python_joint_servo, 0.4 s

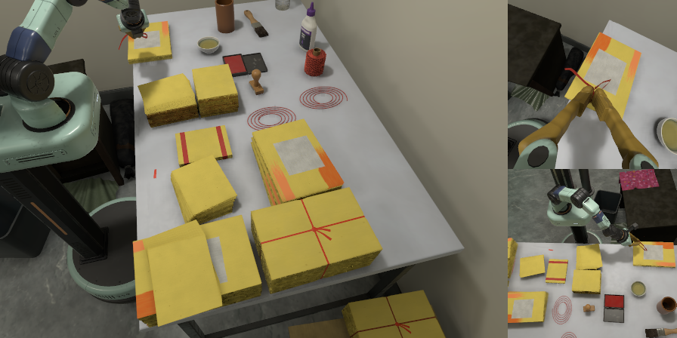R joints -53 54 79 64 34 -99, 248 436 111, -13 66 -74, 98 19 0, 1. Torso joints 627. Camera 404 -657 717, 13 58 -80, 97 -23 0
arm.servo_j([-0.925, 0.934, 1.386, 1.121, 0.591, -1.736])
arm.gripper.move(0.001)
torso.move(0.627)

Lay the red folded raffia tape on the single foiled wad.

arm.servo_j([-0.854, 1.296, 0.916, 0.986, 0.729, -1.673])
arm.gripper.move(0.000)
